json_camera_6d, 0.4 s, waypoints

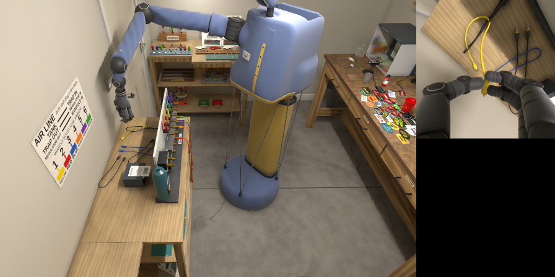R -519 -120 1651, -7 77 64, 70 49 -52, 2, tips 0 -14 158, 15 8 160, -15 13 160. Base. Camera 2076, 0 -73 -69
{"arm": {"position": [-0.519, -0.120, 1.651], "rotation": [0.711, -0.411, 0.571, 0.700, 0.491, -0.518], "gripper": 0.002, "thumb": [0.000, -0.014, 0.158], "index": [0.015, 0.008, 0.160], "middle": [-0.015, 0.013, 0.160]}, "base": [0.000, 0.000, 0.000]}

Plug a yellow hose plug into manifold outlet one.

{"arm": {"position": [-0.530, -0.229, 1.572], "rotation": [0.868, -0.274, 0.415, 0.491, 0.599, -0.632], "gripper": 0.000, "thumb": [0.000, 0.004, 0.147], "index": [0.015, -0.007, 0.151], "middle": [-0.015, -0.003, 0.152]}, "base": [0.000, 0.000, 0.000]}
